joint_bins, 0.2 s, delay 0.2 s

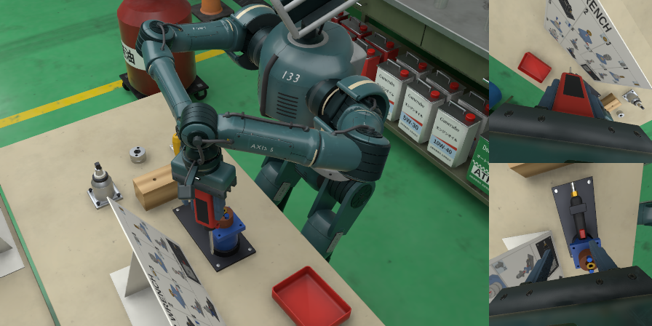R joints 106 0 -104 88 -72 77 -7, 400 78 171, 0 0 -100, -100 0 0, 68. L joints 127 45 -107 77 114 -106 61, 488 299 372, -3 -1 -100, 49 -87 0, 42. Torso joints 403. Base. Camera 807 954 1163, -39 -62 -68, -85 53 -1

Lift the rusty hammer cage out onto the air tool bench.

127 117 130 121 129 128 133 158 128 128 128 128 128 128 128 62 128 128 128 128
